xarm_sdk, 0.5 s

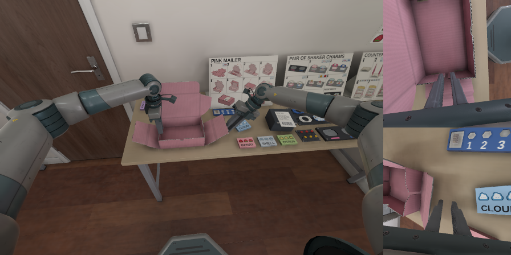R 659 -250 41, 0 50 -87, 1 -87 -50, 22. L 657 104 71, 0 0 -100, -100 -1 0, 17. Base. Head -5 48. Camera 131 -9 658, 66 -6 -74, -9 -100 0
right.set_servo_cartesian([659.3, -250.1, 41.5, -149.9, -0.3, 0.4])
right.set_gripper_position(146)
left.set_servo_cartesian([657.3, 103.9, 70.8, 180.0, -0.2, -89.6])
left.set_gripper_position(116)
base.move(0.0, 0.0, 0.0)
head.move(-5.1, 48.0)

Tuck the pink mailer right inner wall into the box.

right.set_servo_cartesian([659.5, -181.3, 84.6, -147.7, 0.0, 0.4])
right.set_gripper_position(258)
left.set_servo_cartesian([658.1, 105.4, 58.3, 179.7, -0.4, -89.6])
left.set_gripper_position(136)
base.move(0.0, -0.1, 0.0)
